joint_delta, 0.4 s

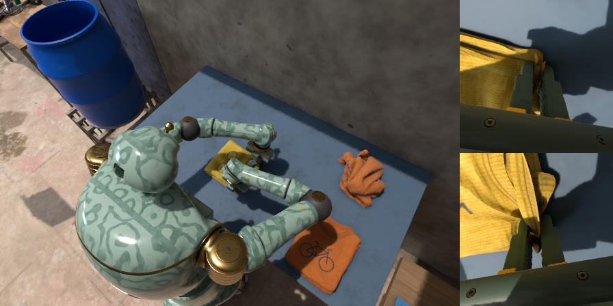R joints 86 27 -101 125 -148 97 73, 364 -56 20, 12 8 -99, -1 -100 -8, 11. L joints 82 -8 -83 56 110 -115 -80, 513 -53 18, -8 9 -99, -1 -100 -9, 10. Torso joints 268. Base. Camera 36 -354 1020, 38 37 -85, 60 -80 -8

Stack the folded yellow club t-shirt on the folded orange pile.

R513480497492510516492495 L501521509526507504507495 B500500500
